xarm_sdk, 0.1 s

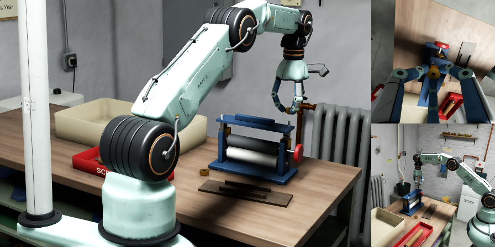R 641 -147 219, -1 0 -100, -93 38 1, 23, tips 0 -19 146, 17 10 146, -17 10 146. Base. Camera -835 -469 638, 87 39 -30, 41 -91 0
arm.set_servo_cartesian([640.7, -147.4, 218.7, 179.4, -0.1, -112.1])
arm.set_gripper_position(139)
arm.move_thumb(0.0, -18.9, 146.0)
arm.move_index(17.2, 10.4, 145.6)
arm.move_middle(-17.3, 9.9, 145.9)
base.move(0.0, 0.0, 0.0)

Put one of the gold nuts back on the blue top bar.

arm.set_servo_cartesian([640.9, -147.6, 205.7, 179.5, -0.1, -112.2])
arm.set_gripper_position(51)
arm.move_thumb(0.0, -7.0, 140.4)
arm.move_index(2.7, 1.8, 137.7)
arm.move_middle(-2.2, 1.5, 137.9)
base.move(0.0, 0.1, 0.0)
